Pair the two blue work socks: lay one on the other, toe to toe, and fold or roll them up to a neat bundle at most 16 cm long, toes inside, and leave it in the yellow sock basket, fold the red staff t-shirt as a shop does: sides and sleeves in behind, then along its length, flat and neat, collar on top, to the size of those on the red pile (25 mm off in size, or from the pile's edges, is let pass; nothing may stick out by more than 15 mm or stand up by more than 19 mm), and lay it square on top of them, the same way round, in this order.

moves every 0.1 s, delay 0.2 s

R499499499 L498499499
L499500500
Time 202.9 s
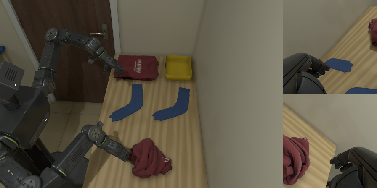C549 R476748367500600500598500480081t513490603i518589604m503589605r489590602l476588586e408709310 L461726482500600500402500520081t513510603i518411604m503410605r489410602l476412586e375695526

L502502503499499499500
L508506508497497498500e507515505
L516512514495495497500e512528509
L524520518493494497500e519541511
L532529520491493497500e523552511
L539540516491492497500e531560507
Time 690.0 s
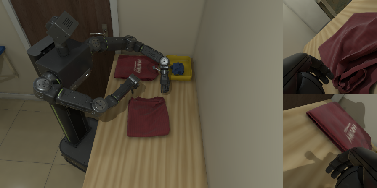C549 R489796511500600491502509600041t512513604i518566605m503566605r489566602l476568592e444746434 L542797515500598483502517598041t513487604i518434605m504434605r490433602l477431592e481743579

R498500489501511500500 L496498486503500499500r500489500
R497500488501512500500e497500484 L495497485503499499500i500495500l500496498
R497500488501514500500e496500482 L495497484503499499500
R497500486501515500500e495500481 L495498483504499500500
R497500485501515499500 L495498481504500500500
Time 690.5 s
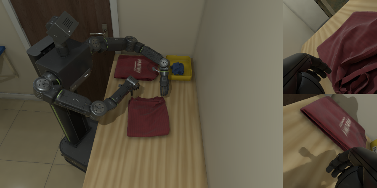C549 R488796507499600492517508598044t512511604i518567605m503568605r489568602l476570592e442747427 L541796510500599487501513599070t513502604i518419605m504419605r489419602l477422590e482743577

R497500484501516499500 L495497480505500500500
R497500484501517499500 L494498479505500500500
R496500483501518500500 L494497479505499500500
R496500483502518500500 L494497478505499500500
R496500482502519499500 L494497478505499499500
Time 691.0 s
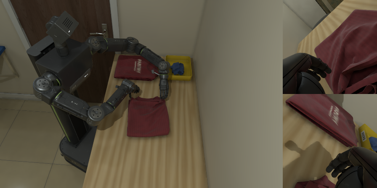C549 R488796501498600494540506592044t512511604i518567605m503568605r489568602l476570592e439748419 L539796502500600493501507600071t513503604i518419605m504419605r489419602l477422590e485743573

R497500481501519499500 L494497477505500499500
R496500481501520499500 L493498477505500499500
R496500481501520499500 L493497476505499500500e510498482
R496501481501521499500 L494498475506499500500
R496501480501521499500 L494497475506499500500
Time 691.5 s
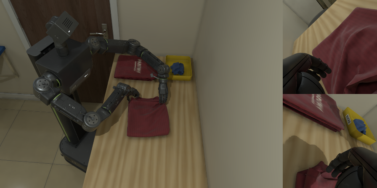C549 R487796493498600497564504577044t512511604i518567605m503568605r489568602l476570592e434751411 L537795493500600501500499600071t513503604i518419605m504419605r489419602l477422590e488744567

R496501480501521499500 L494497475506499500500
R496501480501521499500e489507490 L493497475506499500500
R496500481500521498500 L493497475505499499500
R496500481500521498500 L493497475505500499500
R496500481500521498500 L493498475506500500500
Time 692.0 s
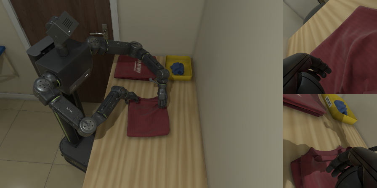C549 R486797485499600500584502554044t512511604i518567605m503568605r489568602l476570592e429755406 L535795482499600510498490600071t513503604i518419605m504419605r489419602l477421590e492743558

R496501481501520499500 L494498475506500500500
R496501481500520499500e494502493 L494498476506499500500
R496501481500520499500e499495492 L494497476505499499500
R497500482500520498500e502489492 L494497477505499499500
R497500483500519498500e503488492 L494498478505499500500
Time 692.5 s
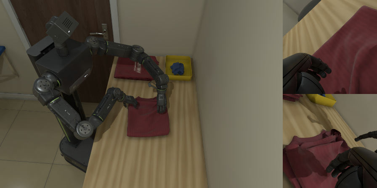C549 R484797477500600500597499526044t512511604i518567605m503568605r489568602l476570592e425757403 L533794472499598518498482598071t513503604i518419605m504419605r489419602l477421590e494743548

R497500483500518499500e504486493 L494497478505500500500
R497500483500518499500e505486494 L494498479505500500500
R497500484500517499500e508482495 L494497479505500499500
R496500485499516499500e513472495 L494498481505499500500
R497500486499515499500e518462496 L494498482504499500500
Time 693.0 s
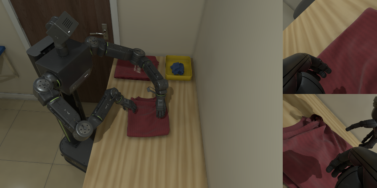C549 R484798469503600500600497498044t512511604i518567605m503568605r489568602l476570592e427751400 L531793463499597525497475597071t513503604i518419605m504419605r489419602l477421590e496742538

R497499487499515499500e520457499 L495498483504499500500e501492478
R497500487500514499500e518459502 L495499484e502490479
R497499488500513499500e516463504 L496498485503500499500e501489480
R498500489500512500500e514467506 L496498486503500500500
R498499490499510500500e512472507 L496498488503500500500
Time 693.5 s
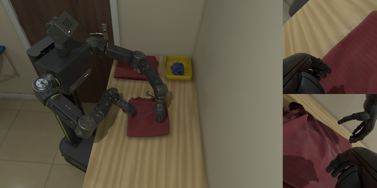C549 R483798464505600499597495476044t512511604i518567605m503568605r489568602l476570592e434735400 L530793456498595531496469595071t513503604i518419605m504419605r489419602l477421590e497739529

R498499493499507500500e508482506
L498498496
L499498499
hold
hold
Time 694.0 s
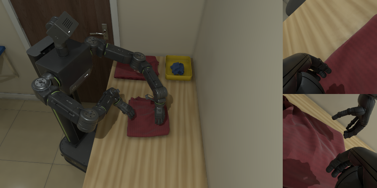C549 R483798460505600498594495465044t512511604i518567605m503568605r489568602l476570592e437728402 L529793452498594534496466594071t513503604i518419605m504419605r489419602l477421590e496738525

hold
hold
hold
R499499501 L499500501
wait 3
B500501500
R499500500 B497506497
B492517493
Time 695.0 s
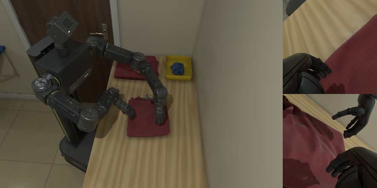C549 R483798461505600498594495465044t512511604i518567605m503568605r489568602l476570592e438728402 L529793452498594534496466594071t513503604i518419605m504419605r489419602l477421590e497738525

B487530488
B483541483
B479549480
B477554478
L499499500 B476556477
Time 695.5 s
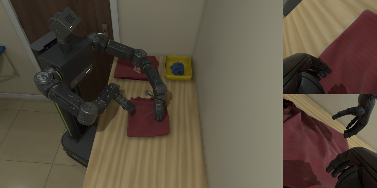C549 R482798475505600498592495461044t512511604i518567605m503568605r489568602l476570592e435728418 L528793464500594534501466594071t513503604i518419605m504419605r489419602l477421590e500738538

B477556477
B478552478
B480546481
B484537485
B489526490
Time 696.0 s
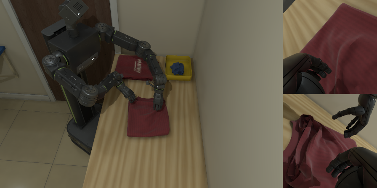C549 R484798498504600497588495453044t512511604i518567605m503568605r489568602l476570592e431728445 L529793484503594534509466594071t513503604i518419605m504419605r489419602l477421590e506738559

B494513495
hold
hold
hold
hold
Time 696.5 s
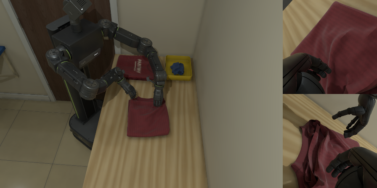C549 R484798502504600497587495451044t512511604i518567605m503568605r489568602l476570592e431728452 L529793487504594534511466593071t513503604i518419605m504419605r489419602l477421590e508738564

hold
hold
hold
hold
hold
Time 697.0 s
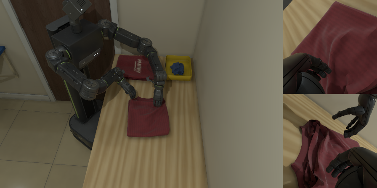C549 R485798503504600497587495452044t512511604i518567605m503568605r489568602l476570592e431728452 L529793488503594534511466593071t513503604i518419605m504419605r489419602l477421590e508738564

hold
hold
R502500499502502503500t500494500i500506500m500506500r500506500l500506500e501496500 L499501501500502500500
R505501497504503506500t500488500i500512500m500511500r500512500l501508499e503493502 L498503502500503500500
R508502495506505509500t500488500i500512500m500512500r500512500l501508498e504488502 L498506503500505500500
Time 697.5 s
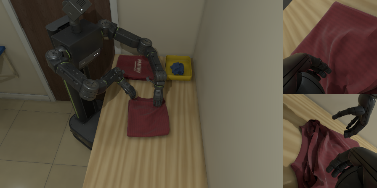C549 R485798503504600498587496451046t512510604i518569605m503569605r489569602l476572592e431728452 L529793488504594534511466593071t513503604i518419605m504419605r489419602l477421590e508738564

R509502494507506511500l500506498e505490504 L498507504500506500500
R511502493508508513500e504495504 L498509504500507500500
R511502493509508513500e502499502 L498509505500508500500
R511503493510508512500 L498510505500508499500
R510504494509507511500 L499510505500507499500
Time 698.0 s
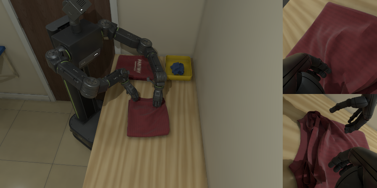C549 R489800501485598510580518443070t512498604i518580605m503580605r489581602l477580590e433725453 L529797489507594533521466592071t513503604i518419605m504419605r489419602l477421590e508739565

R508505495507505508500 L499511505500505499500
R505506497505503506500 L499512506500503500500
R501510499503502503500 L500514507500502500500
R498513502 L501515508
R496515504 L503515509
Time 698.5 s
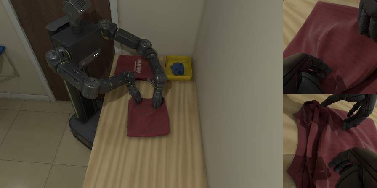C549 R492802500476595519574531440070t512498604i518580605m503581605r489581602l477581590e433727454 L529802491509594533526466590071t513503604i518419605m504419605r489419602l477421590e507742566

R494515505 L505513510
R493511506 L506509512
R492506507 L507504513
R491502509 L508501516
R490500511 L508500518
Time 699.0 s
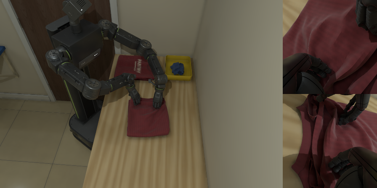C549 R490808502476595520574531440070t512498604i518580605m503581605r489581602l477581590e433731456 L532807496510594533526466590071t513503604i518419605m504419605r489419602l477421590e507744569

R489500512 L509499520
R488500513e503499504 L509499522
R487500514e506493506 L510500523
R487499514e508487507 L510500523
R487500514e506490505 L510500523
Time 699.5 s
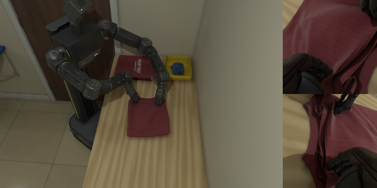C549 R485808507476595520574531440070t512498604i518581605m503581605r489581602l477581590e434731457 L537807505510594533526466590071t513503604i518419605m504419605r489419602l477421590e508744576

R488499513 L509499522
R488500512 L509499521
R489499512 L508499519
R490500510 L507499517
R491500509 L506499515
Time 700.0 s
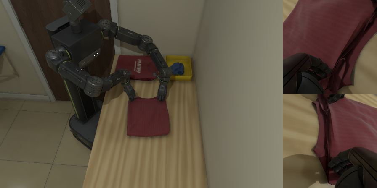C549 R481808513477595520574531440070t512498604i518581605m503581605r489581602l477581590e436728459 L541807514510594532526466590071t513503604i518419605m504419605r489418602l477421590e509744583

R493500506 L504499511
R495499504 L503499507
R497497500499499499500e502493501 L501497503498500500500
R499494497498498497500e503487501 L500494500496499501500
R501490492496496495500e504478501 L500489498493499502500
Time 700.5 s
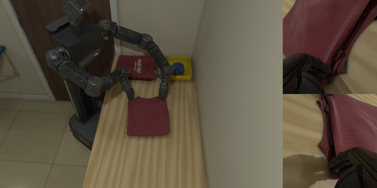C549 R479808514477595519574530440070t512498604i518581605m503581605r489581602l477581590e437729459 L543807518509594532526467591071t513503604i518419605m504419605r489418602l477421590e509743586

R502486489494495493500e501477497 L499485496490498503500
R503483486493494491500e500478497 L499483495488498504500
R503482485493494490500e497482494 L499482495487498504500
R503483486493494491500 L499484496487498503500
R502485487494495492500 L499485496489499503500
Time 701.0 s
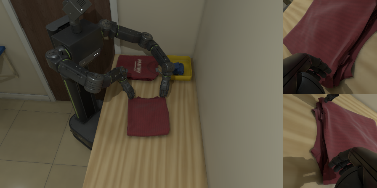C549 R480802510486598510581518444070t512498604i518581605m503581605r489581602l477581590e437720458 L543802516505598519525481595071t513503604i518419605m504419605r489418602l477421590e509743591

R501490492 L499490497493499502500
R500495496498498497500
hold
hold
hold
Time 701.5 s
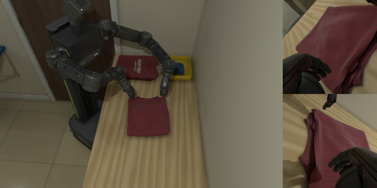C549 R482799506493600504584508447070t512498604i518581605m503581605r489581602l477581590e436716457 L543798514502600509524491597071t513503604i518419605m504419605r489418602l477421590e509743593

R503500492 L495499499498499500500
R507501483 L492500497496498500500
R512501474500499499500 L489500495494497501500e499502506
R514501469 L487501493494496501500
R517501465499499498500 L485501492493496502500
R519501461e485508484 L484501492492495502500e499504504
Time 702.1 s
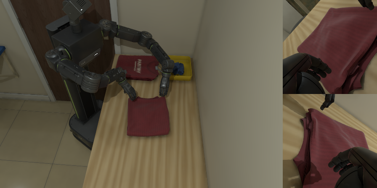C549 R485799501493600504585508448070t512498604i518581605m503581605r489581602l477581590e433716453 L541798513501600504522495597071t513503604i518419605m504419605r489418602l477421590e508744596

R521502457499499498500 L483501492491495502500e495507511
R521502455499499498500 L482501491490494502500
R522502454499499497500 L481502491490494501500
R523501453498499497500 L481502490490494501500
R523502453e493502494 L481502490490494501500
